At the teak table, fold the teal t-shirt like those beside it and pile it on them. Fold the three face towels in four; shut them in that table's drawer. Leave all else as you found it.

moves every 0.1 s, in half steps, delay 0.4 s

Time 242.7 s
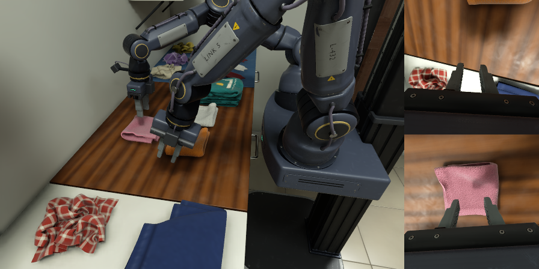C538 R442618437492600496518506598044e510542482 L472613370466594507592534483028e539499341

R505518522477498502500e511540553
R504524519477500502500e508538543
R504524517478500500500e509536537
R503520514483500501500e507536530
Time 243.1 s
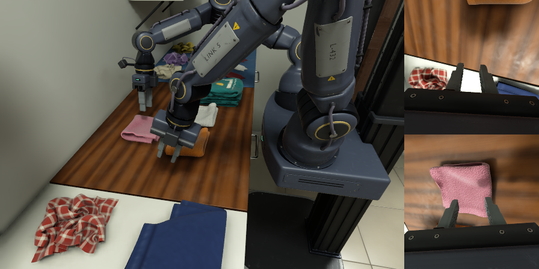C538 R443618444492596474518527595047e514545497 L472613370466594507592534483028e539499341

R503512507490500501500
hold
hold
hold
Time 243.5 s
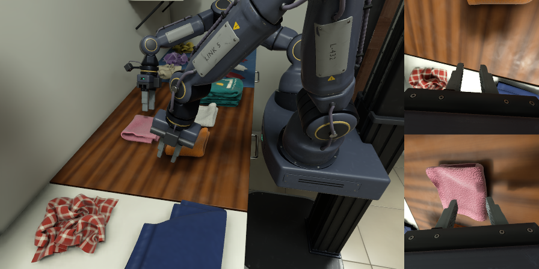C538 R443623448492590458517543589051e517553508 L472612370466594507592534483028e539499341

hold
hold
R501500498
hold
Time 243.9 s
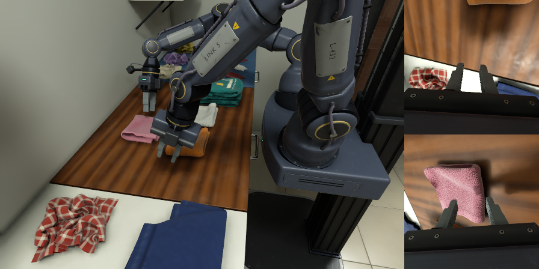C538 R444625449491588454517547587051e518556510 L472613370466594507592534483028e539499341

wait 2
R499516497
R497532493
R498540492
R500536493
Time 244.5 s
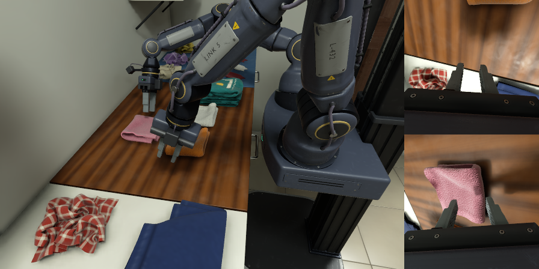C538 R444625449491588454517547587051e517556510 L472613370466594507592534483028e539499341

R500522496
hold
hold
R502502501500500500495
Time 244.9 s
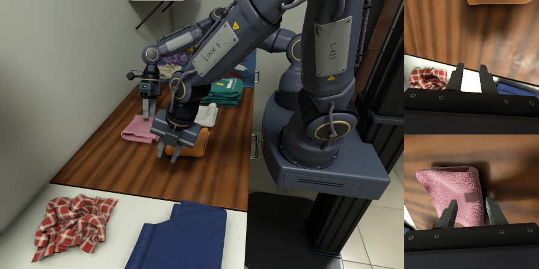C538 R443632447492588454517547587051e516559509 L472613370466594507592534483028e539499341

hold
hold
hold
R501500498499500502494
R500500496
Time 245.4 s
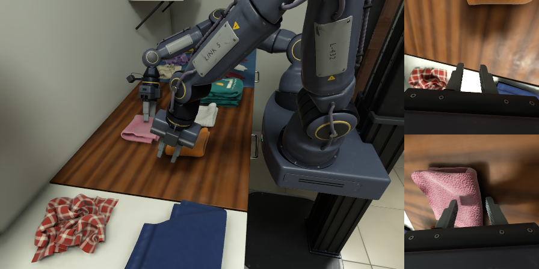C538 R443633447491588454517547587050e515560508 L472613370466594507592534483028e538499341

R500500496500500500494
R502502494
R502502494500500500492
R502502494
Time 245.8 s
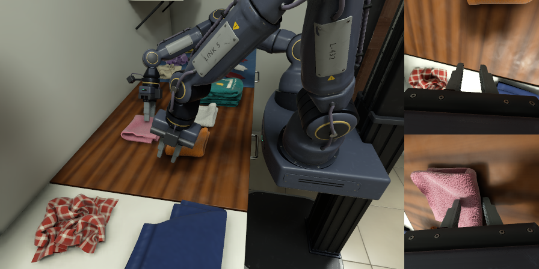C538 R443634447491588454516547587039e515561508 L472613370466594506592534483028e539499341

R500502496500500500494
R500502496
R502502494500500500492
R502502494
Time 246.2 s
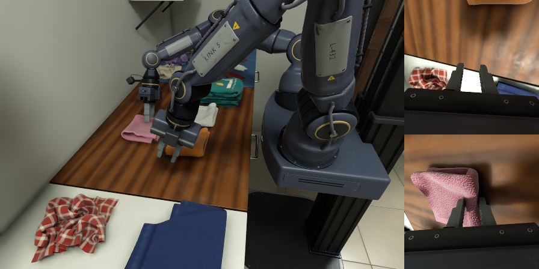C538 R442635446491588454517547587026e515561508 L472613370466594507592534483028e539499341

R502504494500500500492
R500506493500500500492
R502506494500500500494
R503506495500500500494
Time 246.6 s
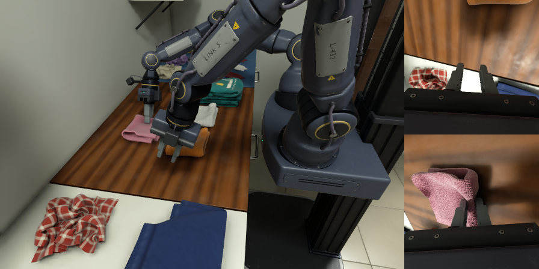C538 R442635445491588454517547587015e514561507 L472612370466594507592534483028e539499341

R502508497500500500494
hold
hold
hold
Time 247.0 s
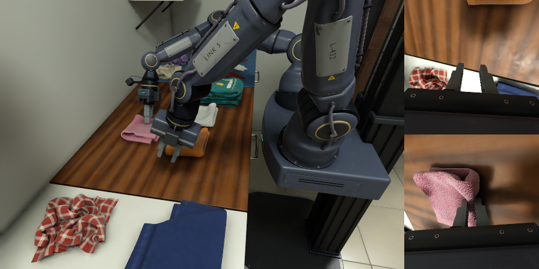C538 R442635444491588453516548586011e514561506 L472613370466594507592534483028e538499341

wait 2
R502484497
R502460494
R501442491503500499500
R502432489e503470492
R502426489
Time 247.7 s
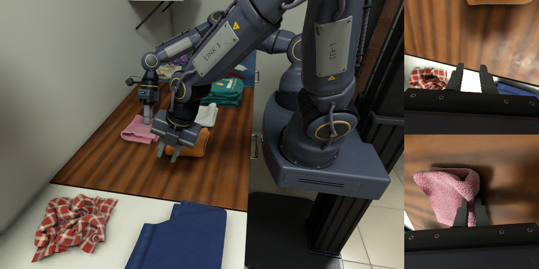C538 R442635443491588453516548586011e514562506 L472613370466594506592534483028e538499341

R504424491503500499500
R507418493
R512422496503500499500
R518426497
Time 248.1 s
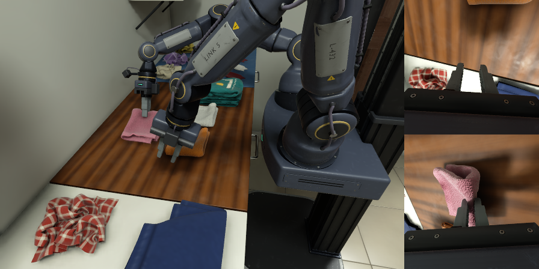C538 R442624441491588454517547587010e514555505 L472613370466594507592534483028e539499341

R524434496503500499500e514468500
R528444501
R528454504503500499500
R518474505
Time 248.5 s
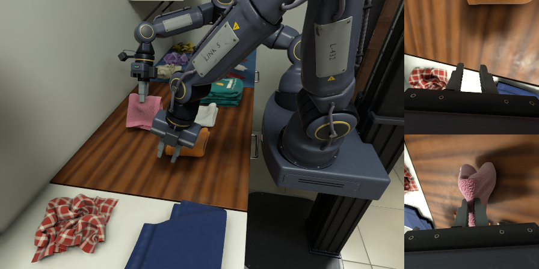C538 R443607440491589456517545588010e517545503 L472613370466594507592534483028e539499341

R506492502
hold
hold
hold
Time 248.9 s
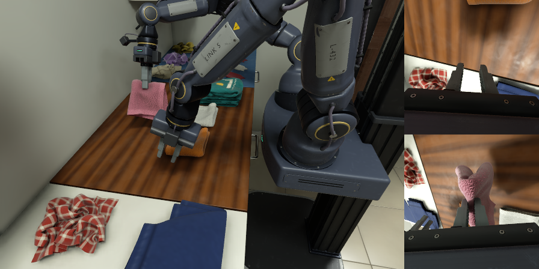C538 R448595440492590458517543589010e521538504 L472612370466594507592534483028e539500341

hold
hold
hold
hold
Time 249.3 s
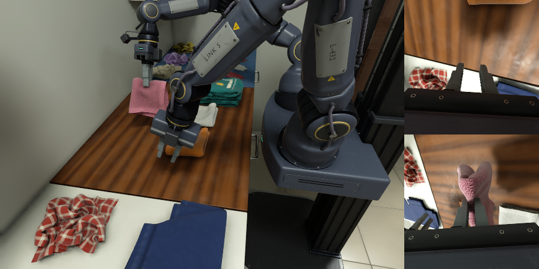C538 R449594440492590458517543589010e522537504 L472613370466594507592534483028e539500341

hold
hold
hold
hold
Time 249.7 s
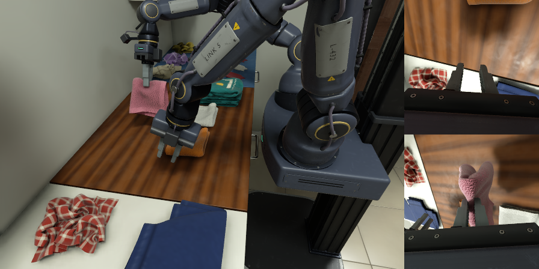C538 R449594440492590458517543589010e522537504 L472613370466594507592534483028e539500341

hold
hold
hold
hold
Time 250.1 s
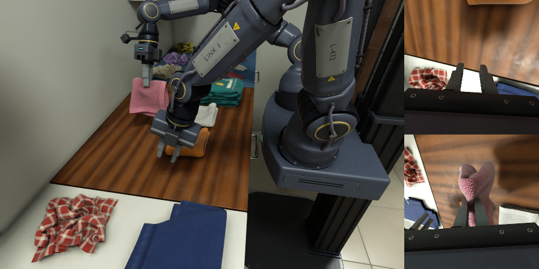C538 R449594440492590458517543589010e522537504 L472613370466594507592534483028e539500341

hold
hold
hold
hold
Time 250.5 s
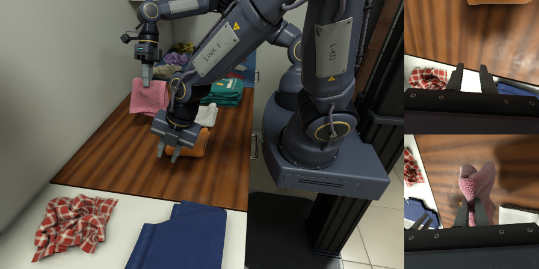C538 R449594440492590458517543589010e522537504 L472613370466594507592534483028e539500341

B497500500
B489500500
B478500500
B467500500
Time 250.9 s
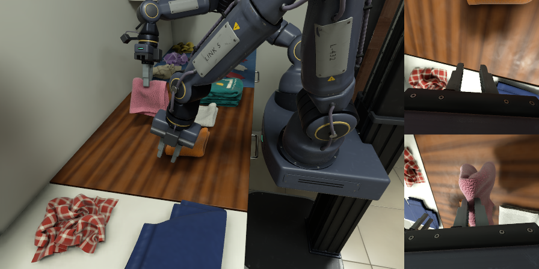C538 R449594440492590458517543589010e522537504 L472613370466594507592534483028e539500341

B458500500
B451500500
B445500500
B439500500
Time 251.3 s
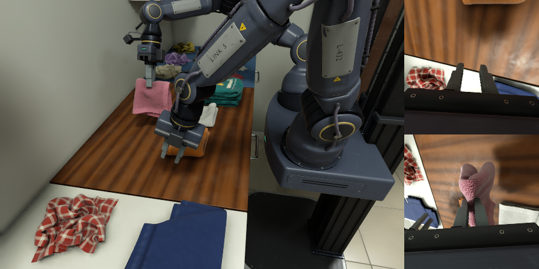C538 R453594439492590458517543589010e526537503 L477613369467594506592534483028e544499340

B436500500
B434500499
B435500499
B437500500
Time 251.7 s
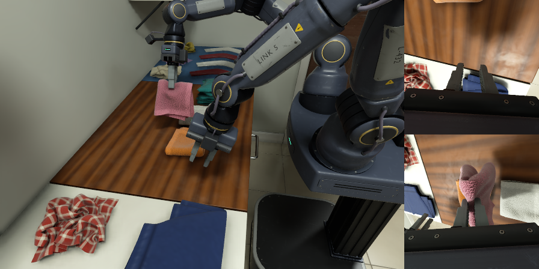C538 R474594435492590458517543589010e547537499 L498613365467594506592534483028e565499336

B438500500
B442500500
B450500500
B457500500
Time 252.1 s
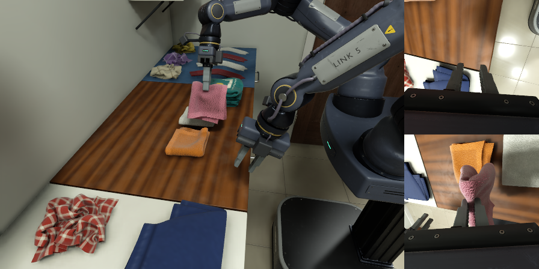C538 R503594430492590458517543589010e576537494 L527612359466594507592534482028e593499330

B464500500
B474500500
B485500500
hold
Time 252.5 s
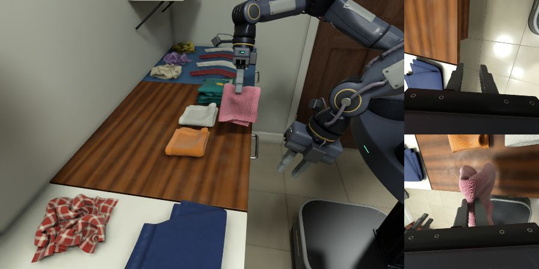C538 R528593425492590458517543589010e600537489 L552612354466594507592534482028e617500325

hold
B500500500
hold
hold
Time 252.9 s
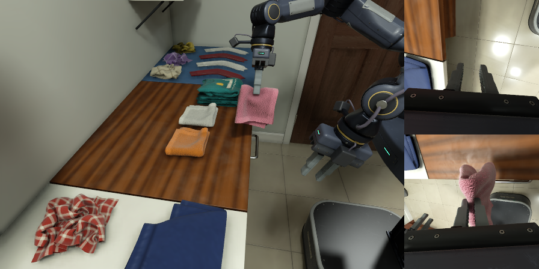C538 R540594423492590458517543589010e612537486 L563612352466594507592534482028e629500323

hold
hold
hold
hold
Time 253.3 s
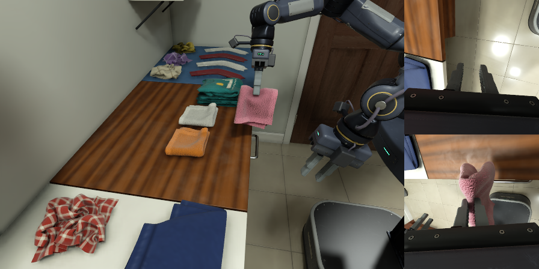C538 R540594423492590458517543589010e613537486 L563613352467594507592534482028e630500323

hold
hold
L501506520501500506500
L503514540501500510500
